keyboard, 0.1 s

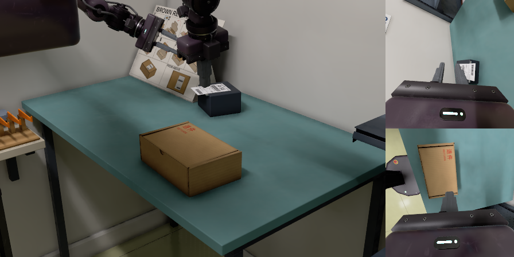R 21 380 1147, 4 97 22, 83 -16 53, 0. L -55 404 1565, 89 39 -23, -43 89 -16, 26. Base. Camera 635, -1 40 92, 100 2 0

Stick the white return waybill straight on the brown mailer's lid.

R> d1 r1 L> r1 w2 l1
